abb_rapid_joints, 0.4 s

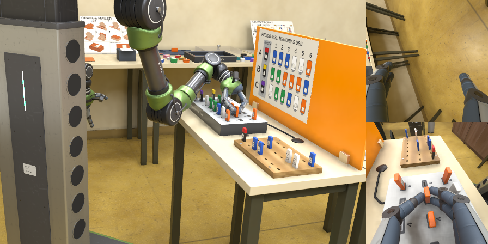R joints 10 17 100 118 103 1, 432 -454 829, -67 -41 -62, -56 83 6, 7, tips 0 -12 144, 12 12 146, -12 12 146. L joints 0 -9 119 0 -104 0, 510 221 700, 72 0 -69, -69 0 -72, 126, tips 0 75 145, 12 -74 147, -12 -74 147. Torso joints 458. Base. Camera -1030 -807 1263, 89 34 -31, 38 -93 5
T_ROB_R: MoveAbsJ [10.3,16.9,100.1,118.3,103.3,0.8], vmax, fine, tool0;
T_ROB_R: g_MoveTo 6.6;
T_ROB_R: Set_thumb [0.0,-11.7,144.5];
T_ROB_R: Set_index [11.5,11.6,146.4];
T_ROB_R: Set_middle [-11.5,12.3,146.1];
T_ROB_L: MoveAbsJ [0.1,-8.5,118.8,0.1,-104.0,-0.1], vmax, fine, tool0;
T_ROB_L: g_MoveTo 126.1;
T_ROB_L: Set_thumb [0.0,75.2,145.4];
T_ROB_L: Set_index [11.5,-74.1,146.5];
T_ROB_L: Set_middle [-11.5,-74.1,146.5];
Set_torso [457.8];
Set_base [0.0,0.0,0.0];

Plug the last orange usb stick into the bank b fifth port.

T_ROB_R: MoveAbsJ [10.5,18.9,103.6,117.1,105.8,-4.3], vmax, fine, tool0;
T_ROB_R: g_MoveTo 12.7;
T_ROB_R: Set_thumb [0.0,-14.4,144.5];
T_ROB_R: Set_index [11.5,15.0,146.3];
T_ROB_R: Set_middle [-11.5,14.6,146.0];
Set_base [-0.2,-0.2,0.0];
